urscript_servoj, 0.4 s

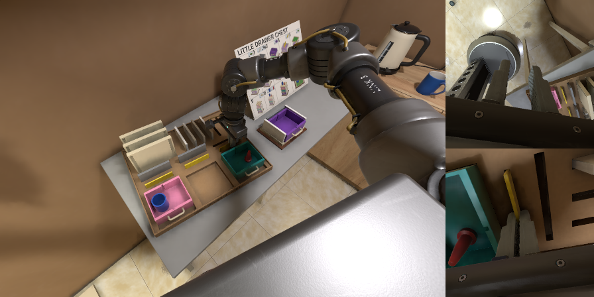R joints 88 31 -113 88 -66 -1 50, 549 -271 34, 0 0 -100, 99 13 0, 3. L joints 151 52 -134 125 -77 32 -147, 400 385 347, 0 0 -100, 87 -50 0, 26. Torso joints 822. Base. Camera 118 -31 640, 55 -26 -79, -42 -91 0
servoj([1.5395, 0.5461, -1.9706, 1.5360, -1.1540, -0.0180, 0.8644]) # right
rq_move(248) # right
servoj([2.6387, 0.9002, -2.3463, 2.1789, -1.3461, 0.5635, -2.5704]) # left
rq_move(195) # left
set_torso([0.822])
set_base([0.000, 0.000, 0.0000])

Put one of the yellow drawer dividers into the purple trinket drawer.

servoj([1.5755, 0.5499, -1.9833, 1.5599, -1.1613, 0.0037, 0.8863]) # right
rq_move(254) # right
servoj([2.6294, 0.9056, -2.3483, 2.1868, -1.3393, 0.5501, -2.5641]) # left
set_torso([0.827])
set_base([0.000, 0.000, -0.0002])
